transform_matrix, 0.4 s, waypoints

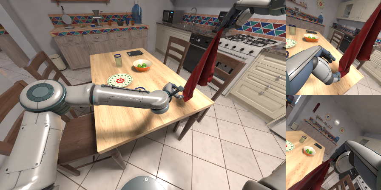R 598 -354 463, 48 16 -86, 82 25 51, 0, tips 15 46 119, 21 57 122, 4 54 122, -13 52 120, -28 54 107. L 520 -219 185, 19 -82 -54, -98 -18 -9, 42, tips 15 -20 121, 21 -77 123, 4 -79 123, -13 -80 120, -28 -82 106. Camera 132 -3 539, 73 -3 -69, -4 -100 0
right matrix: -0.294 0.824 0.485 0.598 0.956 0.249 0.156 -0.354 0.008 0.509 -0.861 0.463; gripper: 0.000; thumb: 0.015 0.046 0.119; index: 0.021 0.057 0.122; middle: 0.004 0.054 0.122; ring: -0.013 0.052 0.120; little: -0.028 0.054 0.107
left matrix: 0.023 -0.981 0.195 0.520 -0.549 -0.175 -0.817 -0.219 0.836 -0.088 -0.542 0.185; gripper: 0.042; thumb: 0.015 -0.020 0.121; index: 0.021 -0.077 0.123; middle: 0.004 -0.079 0.123; ring: -0.013 -0.080 0.120; little: -0.028 -0.082 0.106

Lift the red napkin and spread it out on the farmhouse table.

right matrix: -0.031 0.869 0.494 0.604 0.999 0.021 0.026 -0.351 0.013 0.495 -0.869 0.462; thumb: 0.017 0.052 0.116; index: 0.021 0.049 0.119; middle: 0.004 0.055 0.121
left matrix: 0.048 -0.975 0.218 0.521 -0.514 -0.211 -0.831 -0.221 0.856 -0.072 -0.511 0.197; gripper: 0.050; thumb: 0.015 -0.015 0.122; index: 0.021 -0.080 0.123; middle: 0.004 -0.080 0.123; little: -0.027 -0.081 0.107
